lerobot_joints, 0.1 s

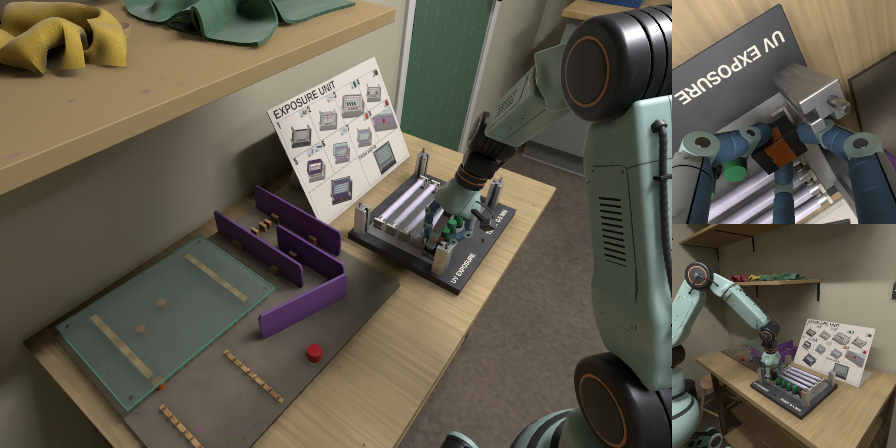R joints 45 18 112 32 50 -98, 337 -254 62, 16 23 -96, 84 48 26, 27, tips 0 -21 146, 18 10 146, -20 11 146. Torso joints 171. Base. Camera 116 413 690, 44 -61 -66, -80 -60 2
{"j1.pos": 45.1, "j2.pos": 18.4, "j3.pos": 112.0, "j4.pos": 32.2, "j5.pos": 49.7, "j6.pos": -98.4, "grip.pos": 19, "thumb_x.pos": 0.0, "thumb_y.pos": -20.8, "thumb_z.pos": 145.6, "index_x.pos": 17.8, "index_y.pos": 10.2, "index_z.pos": 145.6, "middle_x.pos": -20.3, "middle_y.pos": 11.5, "middle_z.pos": 146.1, "t1.pos": 171.0, "forward.pos": 0.0, "left.pos": 0.0, "turn_left.pos": 0.0}

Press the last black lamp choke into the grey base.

{"j1.pos": 44.8, "j2.pos": 18.9, "j3.pos": 111.5, "j4.pos": 31.5, "j5.pos": 49.8, "j6.pos": -97.6, "grip.pos": 9, "thumb_x.pos": 0.0, "thumb_y.pos": -1.3, "thumb_z.pos": 135.7, "index_x.pos": -6.0, "index_y.pos": -2.9, "index_z.pos": 131.6, "middle_x.pos": 6.6, "middle_y.pos": -3.4, "middle_z.pos": 129.7, "t1.pos": 171.0, "forward.pos": -0.1, "left.pos": 0.0, "turn_left.pos": 0.0}
